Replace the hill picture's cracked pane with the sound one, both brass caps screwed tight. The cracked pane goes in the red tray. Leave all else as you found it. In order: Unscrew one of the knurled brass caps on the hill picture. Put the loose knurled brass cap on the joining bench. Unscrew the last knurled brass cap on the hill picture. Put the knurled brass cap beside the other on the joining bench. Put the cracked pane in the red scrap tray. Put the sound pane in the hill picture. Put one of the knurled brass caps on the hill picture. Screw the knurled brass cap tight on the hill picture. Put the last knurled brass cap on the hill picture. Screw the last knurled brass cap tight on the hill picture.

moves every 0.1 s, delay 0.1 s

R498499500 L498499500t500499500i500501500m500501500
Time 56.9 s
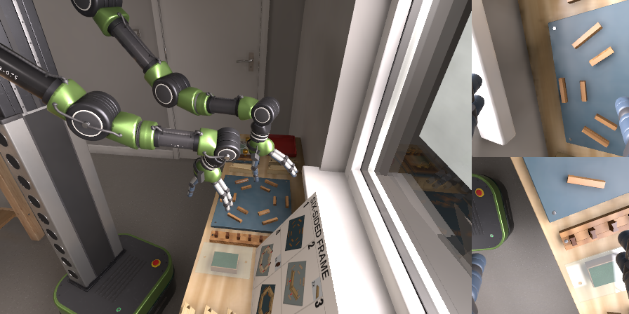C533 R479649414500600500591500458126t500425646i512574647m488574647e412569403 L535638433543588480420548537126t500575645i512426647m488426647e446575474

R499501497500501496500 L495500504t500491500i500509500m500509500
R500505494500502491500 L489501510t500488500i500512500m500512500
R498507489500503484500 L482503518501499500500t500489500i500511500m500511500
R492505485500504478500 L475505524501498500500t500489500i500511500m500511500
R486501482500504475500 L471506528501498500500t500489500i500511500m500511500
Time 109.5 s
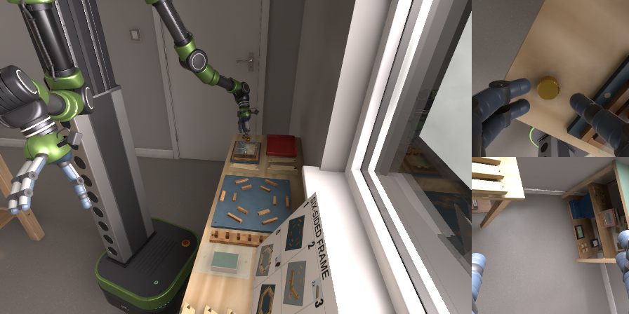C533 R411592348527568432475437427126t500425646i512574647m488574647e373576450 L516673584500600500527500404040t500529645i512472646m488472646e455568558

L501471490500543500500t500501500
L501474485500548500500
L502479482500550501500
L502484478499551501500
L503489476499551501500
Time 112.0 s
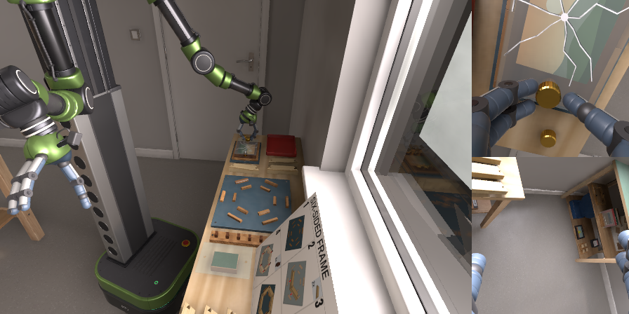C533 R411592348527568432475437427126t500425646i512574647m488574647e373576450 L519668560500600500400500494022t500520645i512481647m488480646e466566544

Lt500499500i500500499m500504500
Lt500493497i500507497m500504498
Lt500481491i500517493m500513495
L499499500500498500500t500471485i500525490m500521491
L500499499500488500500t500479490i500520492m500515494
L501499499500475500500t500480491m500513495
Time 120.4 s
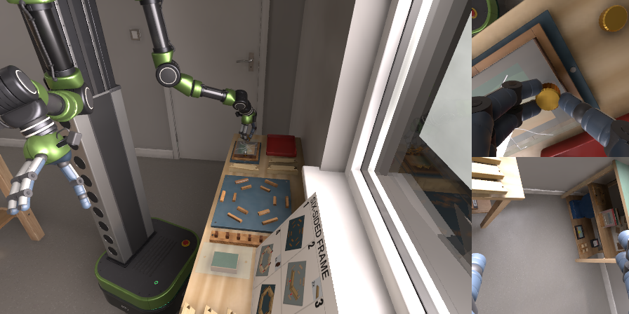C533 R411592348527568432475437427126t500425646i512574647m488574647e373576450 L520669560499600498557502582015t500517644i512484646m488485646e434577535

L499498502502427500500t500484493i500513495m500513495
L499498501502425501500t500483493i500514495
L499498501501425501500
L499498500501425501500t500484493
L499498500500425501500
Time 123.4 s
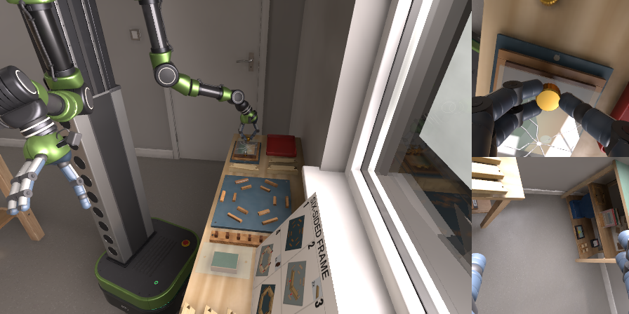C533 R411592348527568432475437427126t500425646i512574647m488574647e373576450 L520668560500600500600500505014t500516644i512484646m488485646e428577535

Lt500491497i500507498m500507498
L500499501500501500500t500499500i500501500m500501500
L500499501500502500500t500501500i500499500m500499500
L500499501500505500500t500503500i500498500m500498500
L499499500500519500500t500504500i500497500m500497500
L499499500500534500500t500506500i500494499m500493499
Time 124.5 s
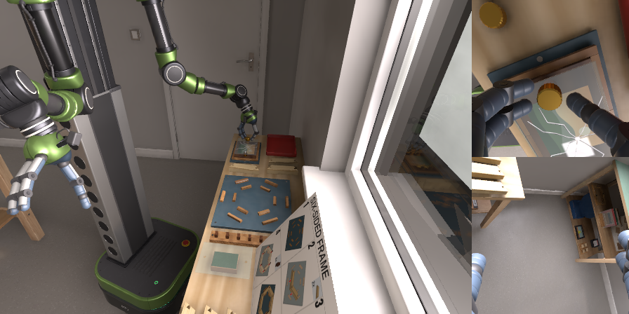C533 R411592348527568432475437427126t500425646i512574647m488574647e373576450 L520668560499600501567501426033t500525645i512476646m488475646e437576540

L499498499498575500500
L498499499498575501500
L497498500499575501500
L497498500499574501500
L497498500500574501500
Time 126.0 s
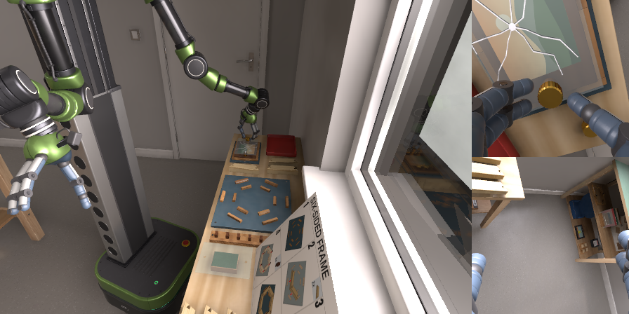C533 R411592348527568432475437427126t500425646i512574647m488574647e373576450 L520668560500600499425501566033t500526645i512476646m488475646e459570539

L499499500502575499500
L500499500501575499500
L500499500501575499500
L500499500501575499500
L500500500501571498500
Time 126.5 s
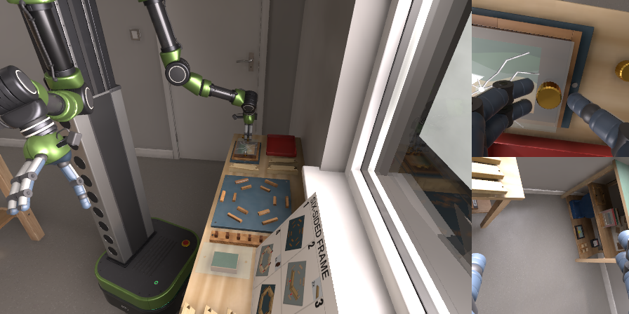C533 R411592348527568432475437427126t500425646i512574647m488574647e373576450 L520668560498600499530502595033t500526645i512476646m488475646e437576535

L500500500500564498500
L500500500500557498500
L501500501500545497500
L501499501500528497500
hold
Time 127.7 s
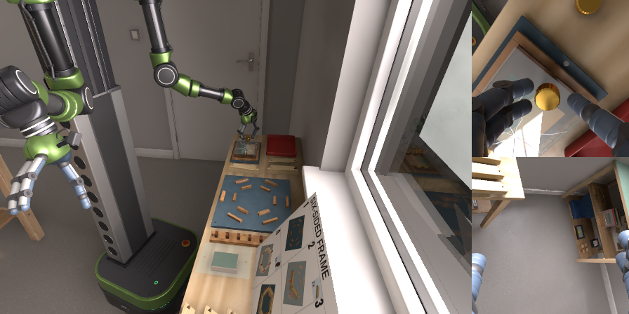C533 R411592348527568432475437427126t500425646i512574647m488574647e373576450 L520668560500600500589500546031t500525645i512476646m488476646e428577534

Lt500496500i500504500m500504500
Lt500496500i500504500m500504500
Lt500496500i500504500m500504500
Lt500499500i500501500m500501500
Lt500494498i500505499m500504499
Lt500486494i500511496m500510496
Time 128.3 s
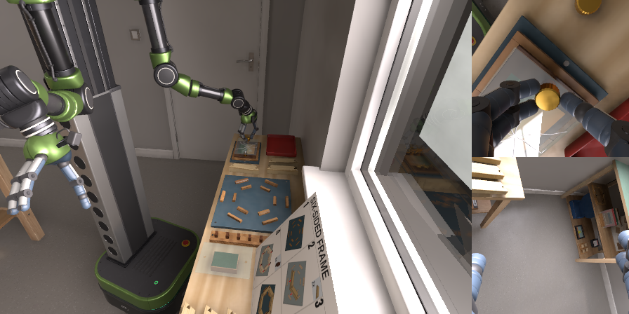C533 R411592348527568432475437427126t500425646i512574647m488574647e373576450 L520668560500600500589500546016t500516644i512483646m488483646e428577534

Lt500488495
L499499500500498500500t500489495
L499499500500486500500t500488495i500511496m500509497
L499499500500471500500t500486494i500513495m500511496
L499499501500458500500t500485494i500514495m500512496
L499499501501446500500t500484493i500515494m500513495
L499499501501436500500t500483492i500516494m500513495
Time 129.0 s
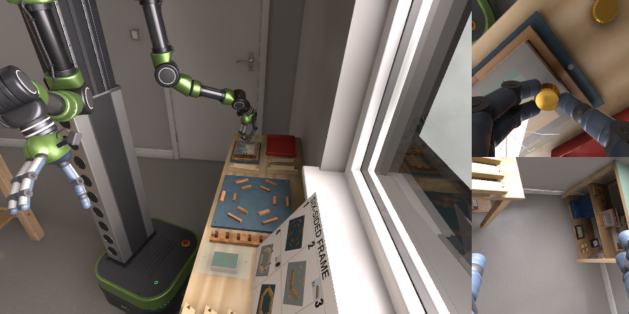C533 R411592348527568432475437427126t500425646i512574647m488574647e373576450 L520669560499600499570501571015t500516644i512483646m488484645e432577535

L499499501502430500500t500481491i500517493m500515494
L499498501502426500500
L498498501502425500500
L498498500501425501500
L498498500500425501500
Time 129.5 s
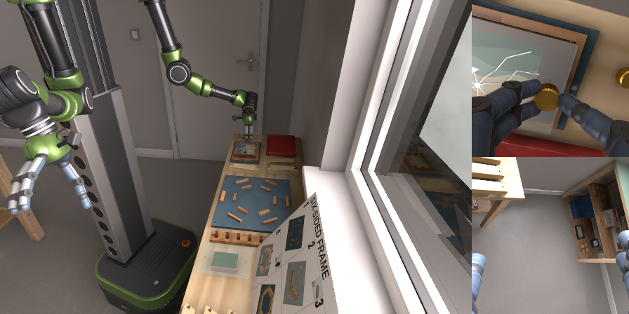C533 R411592348527568432475437427126t500425646i512574647m488574647e373576450 L520669560501600500479501598014t500515643i512483646m488484645e448574536

L499498500500425501500
L499498499500425501500
L500497499499425501500
L500497499499425501500
L500497499499425501500
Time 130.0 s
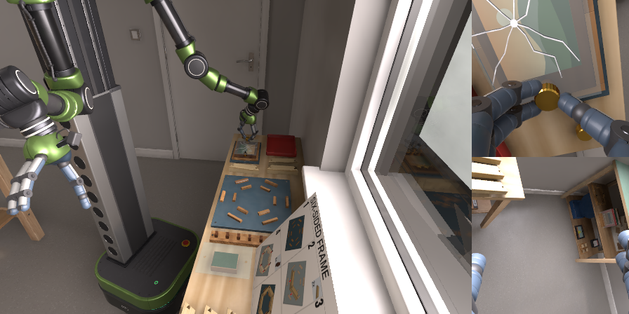C533 R411592348527568432475437427126t500425646i512574647m488574647e373576450 L519669560501600501409501541014t500515643i512484646m488485645e461569540

L501498499499425501500
L501498500499425500500
L501498500498425500500
L502498500498425499500
L502498500499425499500
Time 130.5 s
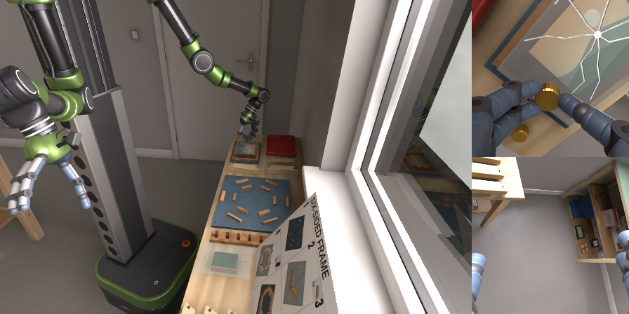C533 R411592348527568432475437427126t500425646i512574647m488574647e373576450 L519669560499600501425501434014t500516643i512484646m488485645e462568547

L502498500499425499500
L502498500499425499500
L502498501499424498500
L502498501500424498500
L501498501500424498500
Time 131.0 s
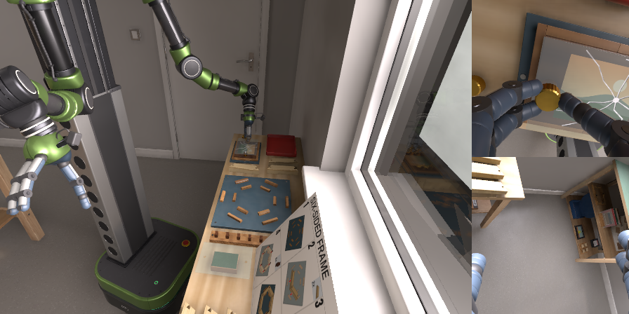C533 R411592348527568432475437427126t500425646i512574647m488574647e373576450 L520669559498600501519501402014t500516643i512484646m488485645e445574544

L501498502500425498500
L501498502500426498500
L500498502500432498500
L500498502501439498500
L500498502501447498500
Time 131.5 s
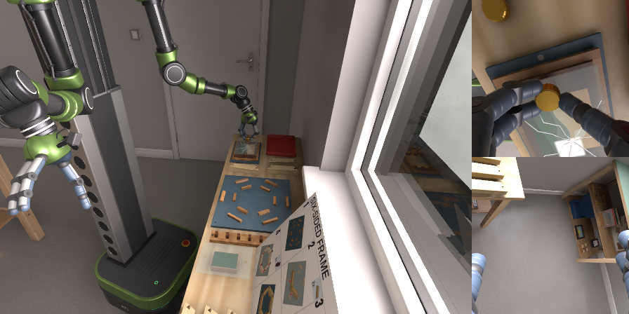C533 R411592348527568432475437427126t500425646i512574647m488574647e373576450 L520669560497600500593502464014t500516643i512484646m488485645e431577536

L500498501501462497500
L500498501
hold
L500498501
hold
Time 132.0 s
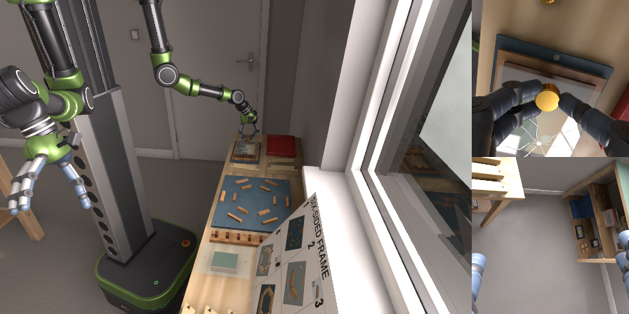C533 R411592348527568432475437427126t500425646i512574647m488574647e373576450 L520669560500600500600500505014t500516643i512484646m488485645e428577535

hold
Lt500489496i500510496m500508497
L500498501500501500500t500499500i500501500m500501500
L500497501500502500500t500502500i500499500m500499500
L500498501500505500500t500503500i500498500m500498500
L499498500500519500500t500504500i500497500m500497500
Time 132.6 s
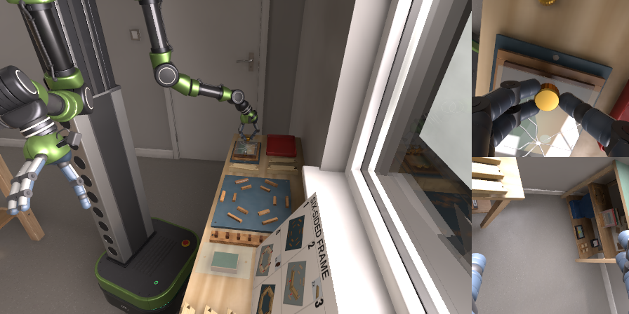C533 R411592348527568432475437427126t500425646i512574647m488574647e373576450 L520668560500600500600500504018t500517644i512481647m488482646e428577535

L499498500500534500500t500506501i500495500m500495500
L499498500500548500500t500506501i500495500m500494500
L499498499499560500500t500505501
L500498499499568499500
L500497499499573499500t500502501
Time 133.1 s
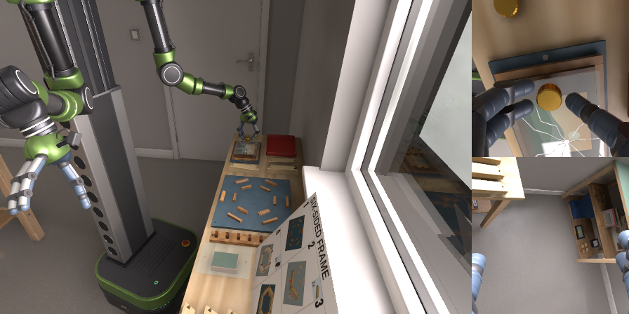C533 R411592348527568432475437427126t500425646i512574647m488574647e373576450 L520668560499600501586502450031t500524645i512476647m488476646e432577537

L500498499499574499500t500502501m500499501
L499498499499575500500
L498498500498575501500
L497498500499575501500
L497498500499575501500
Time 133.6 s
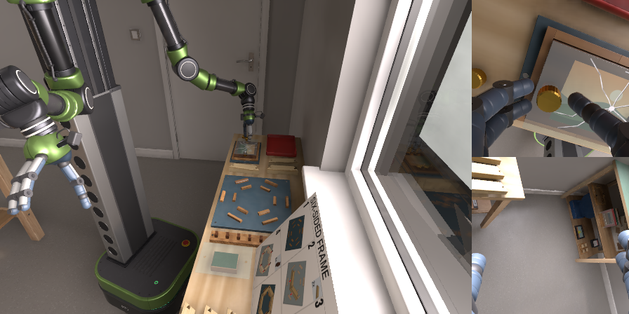C533 R411592348527568432475437427126t500425646i512574647m488574647e373576450 L520668560501600501490501401034t500526646i512475647m488474647e451572546

L497499500499574501500
L497499500500574502500
L497498500500575502500
L497498500501575502500
L498498501501575501500
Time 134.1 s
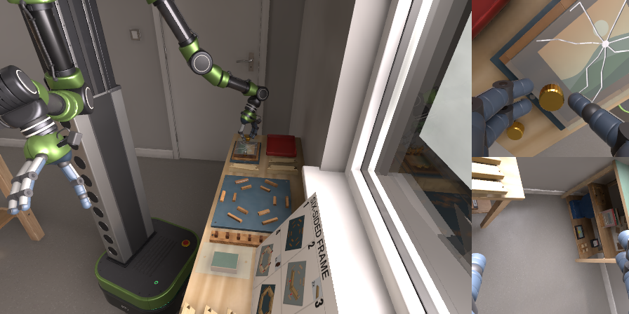C533 R411592348527568432475437427126t500425646i512574647m488574647e373576450 L520668560501600499409501459034t500526646i512475647m488474647e464567546

L498499501501575501500
L498499501501575501500
L498499501501575501500
L499499501501574500500
L499499501501574500500
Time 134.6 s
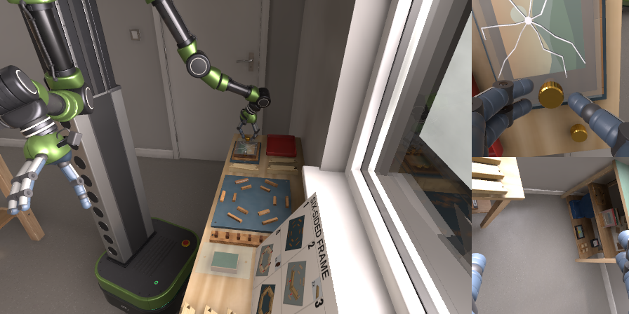C533 R411592348527568432475437427126t500425646i512574647m488574647e373576450 L520668560500600499419501558034t500526646i512475647m488475647e459570539

L499499501501575500500
L499499500502575499500
L500499500501575499500
L500499500501575499500
L500500500501575499500
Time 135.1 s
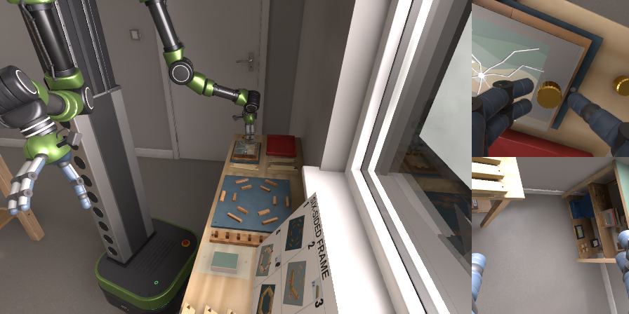C533 R411592348527568432475437427126t500425646i512574647m488574647e373576450 L520668560499600499509502600034t500526646i512475647m488475647e441575535

L500500500501571498500
L500501500500564498500
L500500500500557497500
L501500501500545497500
L501499501500528497500
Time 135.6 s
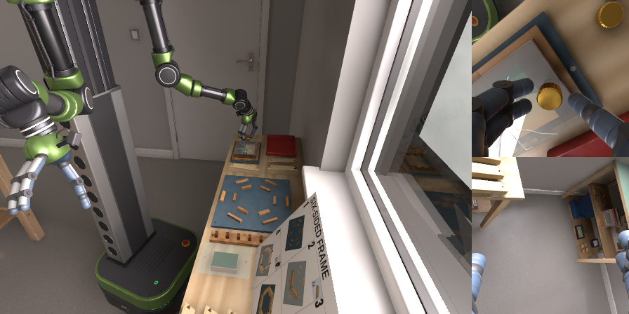C533 R411592348527568432475437427126t500425646i512574647m488574647e373576450 L520668560498600499579502561034t500526646i512475647m488475647e430577535

hold
L500499501500505499500
hold
hold
hold
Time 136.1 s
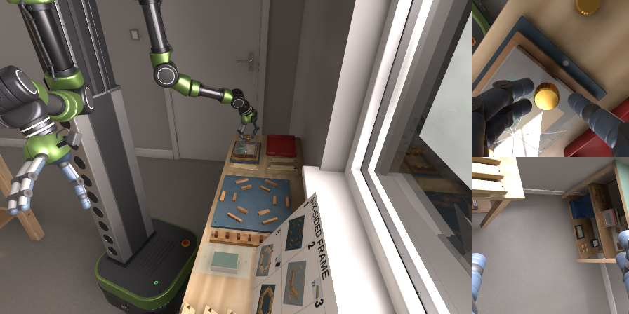C533 R411592348527568432475437427126t500425646i512574647m488574647e373576450 L520668560500600500589500546034t500526646i512475647m488475647e428577534

Lt500496500i500503500m500504500
Lt500495500i500505500m500506500
Lt500495500
Lt500494500i500505500m500506500
Lt500495500i500505500m500505500
Lt500492497i500506498m500506498
Lt500484493i500513495m500513495
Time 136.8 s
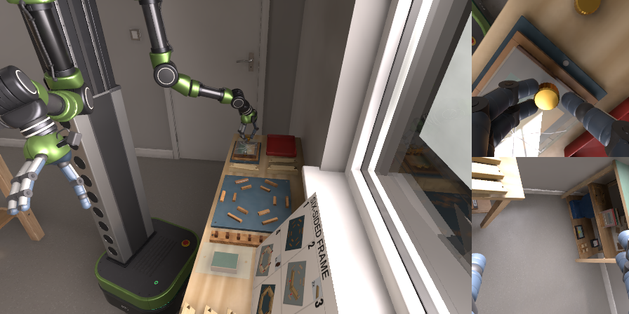C533 R411592348527568432475437427126t500425646i512574647m488574647e373576450 L520668560500600500589500546019t500518646i512481647m488482647e428577534

Lt500482491i500515494m500516493
L500499500500498500500t500490495i500510496m500510496
L499499500500486500500t500488495i500512496m500511496
L498499500500471500500
L498499501500458500500t500489496i500510497m500509497
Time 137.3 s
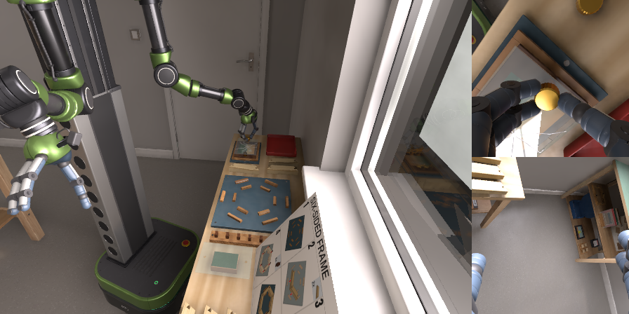C533 R411592348527568432475437427126t500425646i512574647m488574647e373576450 L520668560499600499585501552015t500516644i512483646m488484646e429577534

L499499501501446500500t500488495i500511496m500510496
L499499502501436500500i500510496
L499498501502430500500
L499498501502427500500t500486494i500512496m500511496
L499498501502425500500t500484493i500514495m500513495
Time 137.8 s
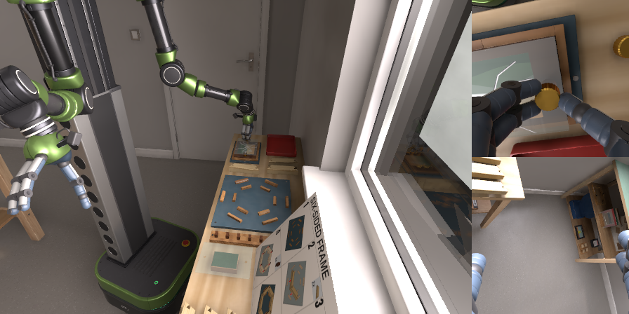C533 R411592348527568432475437427126t500425646i512574647m488574647e373576450 L520668560500600499521501598015t500516644i512483646m488484646e440576535

L499498501501425500500t500482492i500515494m500514494
L498498500501425501500t500481492i500516494m500515494
L498498500500425501500
L499498499500425501500
L499498499499425501500
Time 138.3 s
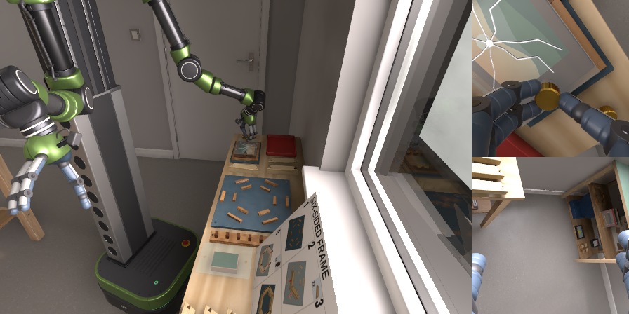C533 R411592348527568432475437427126t500425646i512574647m488574647e373576450 L520668560501600500433501575014t500516644i512483646m488485645e455572537

L499498499499425501500
L500498499499425501500t500483492i500515494m500513495
L500498499499425501500
L501498499499425500500t500483493m500512496
L501498499498425500500
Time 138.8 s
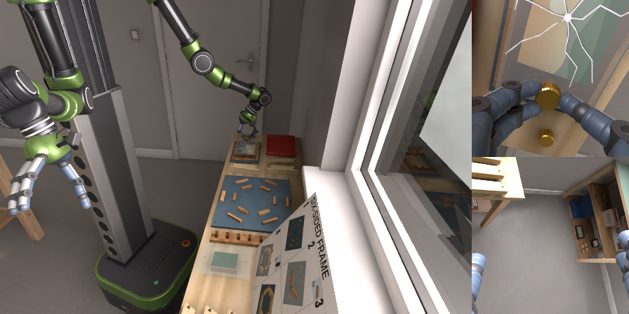C533 R411592348527568432475437427126t500425646i512574647m488574647e373576450 L519668560500600502405500470014t500516644i512484646m488486645e465566546

L501498499498425499500
L502498500499425499500
L502498500499425499500t500483493i500513495m500511496
L502498500499424498500
L502498500499424498500t500484493m500510496
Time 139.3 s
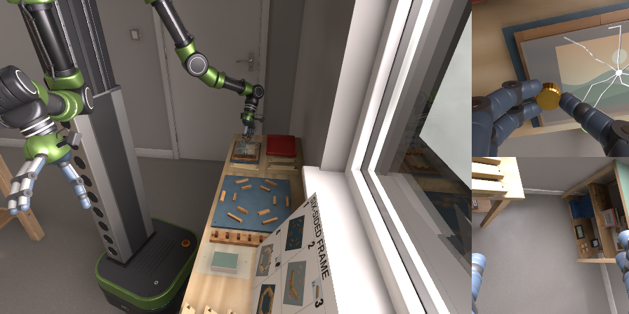C533 R411592348527568432475437427126t500425646i512574647m488574647e373576450 L519668560498600501478501403014t500516644i512484645m488486646e453572546

L502498501499424498500
L502498501500425498500t500485494i500512496
L502498502500424498500
L501498502500425498500
L501498502500431498500
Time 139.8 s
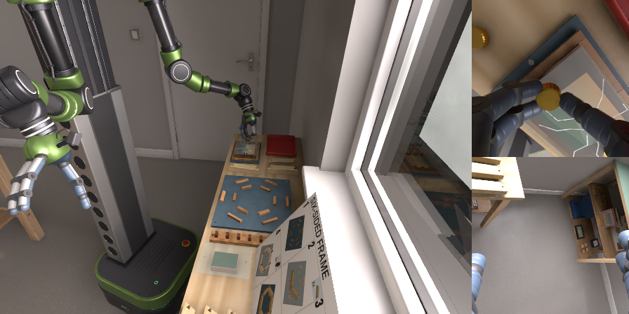C533 R411592348527568432475437427126t500425646i512574647m488574647e373576450 L520668559498600501566502425015t500516644i512484646m488486646e438576540

L500499502501438498500
L501499502501447497500
L501498502501463497500
Li500511496m500509497
Lt500486494
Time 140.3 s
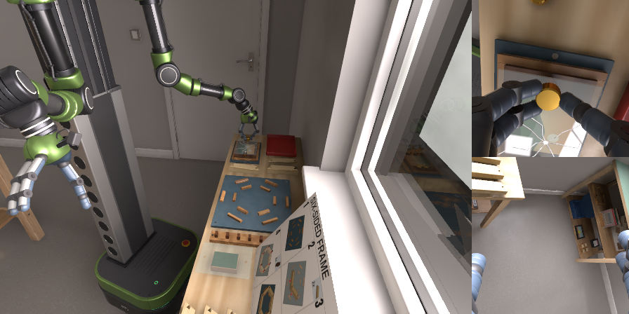C533 R411592348527568432475437427126t500425646i512574647m488574647e373576450 L520668560499600499600501501015t500516644i512484646m488485646e428577535

L501499501501497499500
hold
Lt500487495
hold
hold
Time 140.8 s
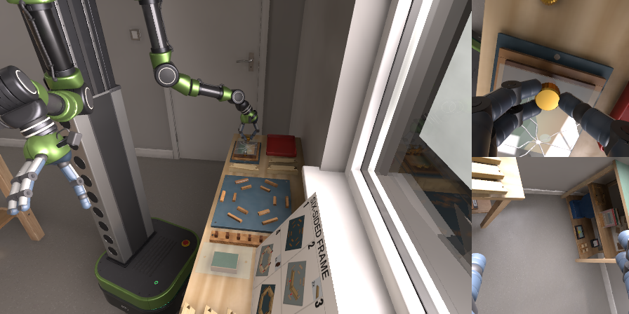C533 R411592348527568432475437427126t500425646i512574647m488574647e373576450 L520668560499600500600501505015t500516644i512483646m488485646e428577535

L500499502500501499500t500493498i500506498m500505498
Lt500500499i500501500m500501500
L500498502500502499500t500502500i500499500m500499500
L500498501500505500500t500503500i500497500m500498500
L499498501500519500500t500503500i500496500m500497500
L499498500500534500500t500506501i500494500m500493500
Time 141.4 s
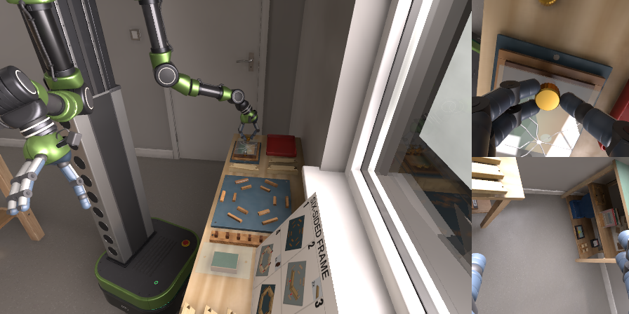C533 R411592348527568432475437427126t500425646i512574647m488574647e373576450 L520668560500600500600500503019t500518644i512481646m488482647e428577535

L499498500500549499500t500506501m500492500
L500498499499560499500t500505501m500494500
L501497499499568499500
L501497499499572499500t500502500
L500498499499574499500
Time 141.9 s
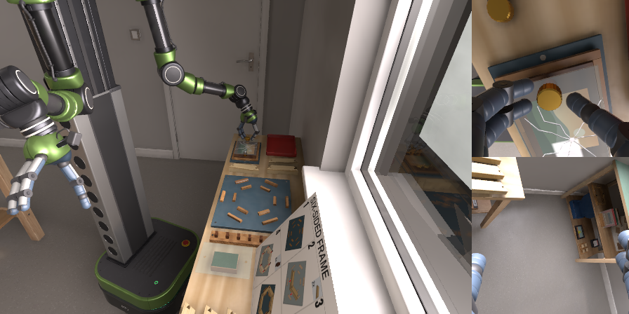C533 R411592348527568432475437427126t500425646i512574647m488574647e373576450 L520668560499600501581502441033t500525645i512475647m488475647e434576538

L499498499498575500500t500501500
L499498500498575500500
L498498500499575501500
L497498500499575501500
L497498500500575502500
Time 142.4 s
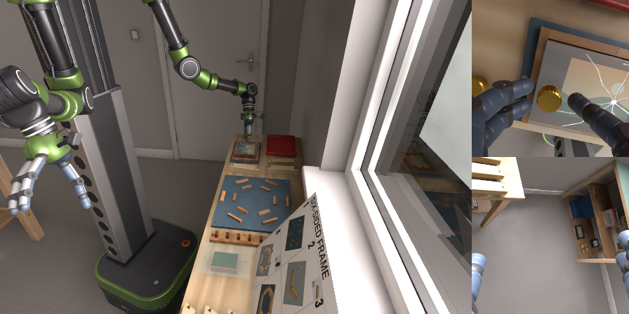C533 R411592348527568432475437427126t500425646i512574647m488574647e373576450 L520668560501600501480501402034t500526645i512475647m488474647e454571547

L497498501500574502500
L497499500500574502500
L498499501500574502500
L498499501501575501500
L499498501501575501500
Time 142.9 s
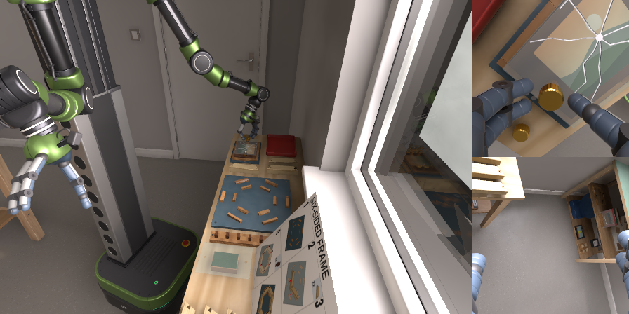C533 R411592348527568432475437427126t500425646i512574647m488574647e373576450 L520668560501600500409501458034t500526645i512475647m488474647e464567546

L498499501501575501500
L498498501501575501500
L499499501501575500500
L499499501501575500500
L499499501501575500500
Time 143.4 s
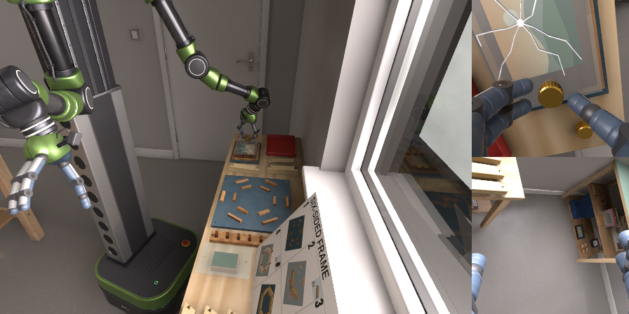C533 R411592348527568432475437427126t500425646i512574647m488574647e373576450 L520667560500600499419501558034t500526645i512475647m488474647e459570539

L499499500501575499500
L500499500501575499500
L500499500501575499500
L500500500501575498500
L500500500501571498500
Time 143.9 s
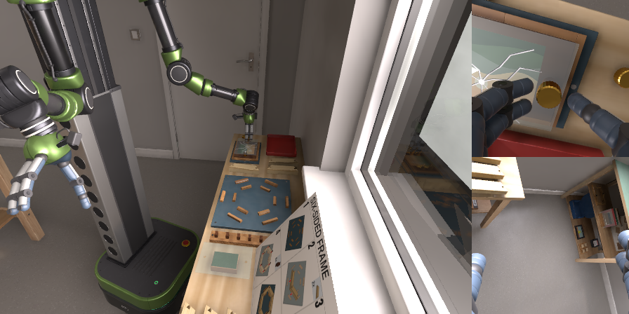C533 R411592348527568432475437427126t500425646i512574647m488574647e373576450 L520667560499600499510501600034t500526645i512475647m488474647e441576535

L500500500500563498500
L501500500500556498500
L501500501500545497500
L501499501500529497500
hold
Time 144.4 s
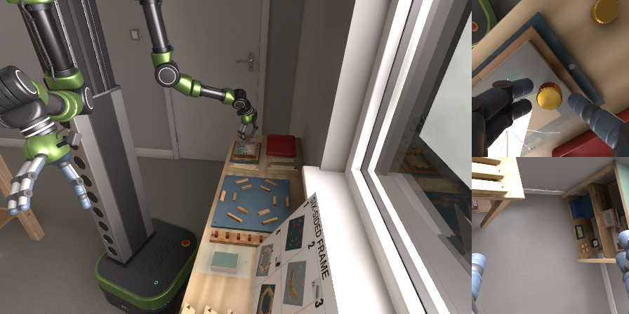C533 R411592348527568432475437427126t500425646i512574647m488574647e373576450 L520668560499600500585502552034t500526645i512475647m488474647e428577534

hold
hold
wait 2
Lt500498500i500503500m500503500
Lt500496500i500505500m500505500
hold
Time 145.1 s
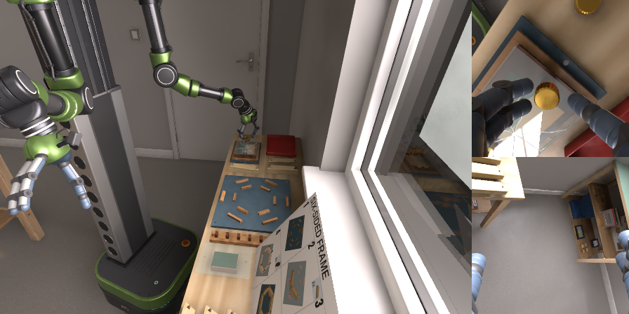C533 R411592348527568432475437427126t500425646i512574647m488574647e373576450 L520668560500600500589500546034t500526645i512475647m488475647e428577534

Lt500496500i500505500m500505500
Lt500496500i500505500m500505500
Lt500496500m500505500
Lt500496501i500499500
Lt500495498i500505498m500504498
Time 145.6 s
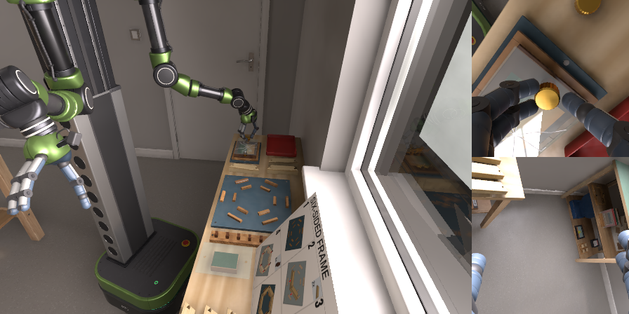C533 R411592348527568432475437427126t500425646i512574647m488574647e373576450 L520668560500600500589500546021t500520645i512481647m488482647e428577534

Lt500488495i500512496m500510496
Lt500491495i500510496m500509496
L500499501500498500500t500491496i500510497
L499499500500486500500t500491496m500509497
L499499501500471500500t500488495i500512496m500511496
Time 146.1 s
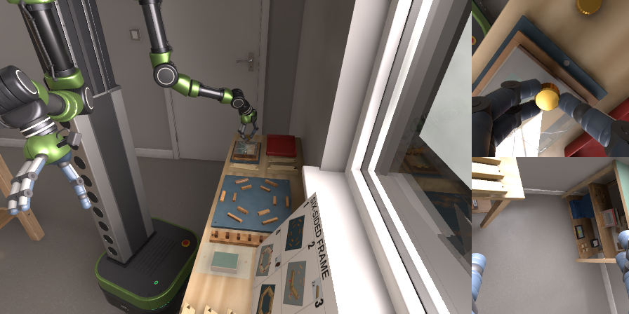C533 R411592348527568432475437427126t500425646i512574647m488574647e373576450 L520668560500600499587501549016t500516644i512483646m488484646e428577534

L499499501500457500500t500486494i500514495m500513495
L499499501501445500500t500486495m500512496
L499499501501436500500i500513496
L499499501502430500500t500484494i500514495m500512496
L499499501502428500500t500482492i500515494m500513495
